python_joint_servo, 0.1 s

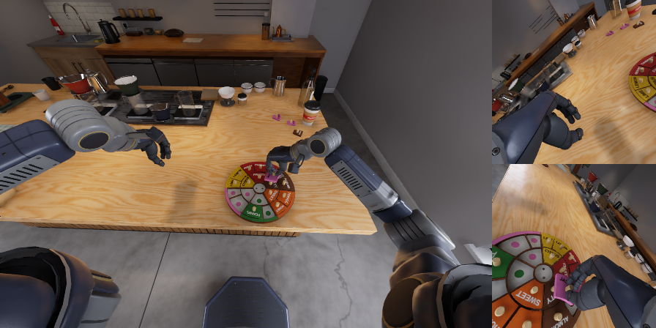R joints 43 58 -71 96 65 -72 -11, 507 -96 1026, 0 0 -100, 60 80 0, 6, tips 15 36 125, 24 58 126, 6 55 125, -10 40 65, -21 39 58. L joints 78 100 -79 119 78 -67 45, 446 273 1152, 0 0 -100, -100 1 0, 15, tips 15 -32 125, 24 -62 126, 6 -61 125, -9 -40 66, -21 -39 59. Torso joints 673. Base. Camera 111 3 1531, 65 2 -76, 3 -100 0
right.servo_j([0.756, 1.005, -1.246, 1.672, 1.133, -1.261, -0.199])
right.gripper.move(0.006)
right.move_thumb(0.015, 0.036, 0.125)
right.move_index(0.024, 0.058, 0.126)
right.move_middle(0.006, 0.055, 0.125)
right.move_ring(-0.010, 0.040, 0.065)
right.move_little(-0.021, 0.039, 0.058)
left.servo_j([1.369, 1.742, -1.381, 2.074, 1.369, -1.170, 0.792])
left.gripper.move(0.015)
left.move_thumb(0.015, -0.032, 0.125)
left.move_index(0.024, -0.062, 0.126)
left.move_middle(0.006, -0.061, 0.125)
left.move_ring(-0.009, -0.040, 0.066)
left.move_little(-0.021, -0.039, 0.059)
torso.move(0.673)
base.move(0.000, 0.000, 0.000)

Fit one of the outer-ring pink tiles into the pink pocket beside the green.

right.servo_j([0.675, 1.010, -1.258, 1.680, 1.246, -1.286, -0.370])
right.gripper.move(0.003)
right.move_thumb(0.015, 0.038, 0.124)
right.move_index(0.024, 0.057, 0.125)
right.move_middle(0.006, 0.054, 0.125)
right.move_little(-0.021, 0.039, 0.059)
left.servo_j([1.369, 1.741, -1.383, 2.075, 1.367, -1.168, 0.792])
left.move_little(-0.021, -0.039, 0.060)
torso.move(0.674)
